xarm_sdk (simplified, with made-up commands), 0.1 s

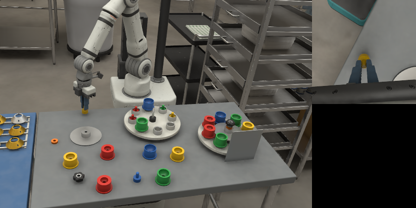R 272 -292 44, 0 0 -100, 81 59 0, 11. Base. Camera 1642 -316 912, -82 23 -52, 21 97 10
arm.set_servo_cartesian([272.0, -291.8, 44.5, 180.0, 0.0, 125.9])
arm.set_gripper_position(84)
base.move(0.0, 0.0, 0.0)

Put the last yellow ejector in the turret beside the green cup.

arm.set_servo_cartesian([290.9, -264.6, 69.6, 180.0, 0.0, 125.8])
arm.set_gripper_position(7)
base.move(0.1, 0.0, 0.0)
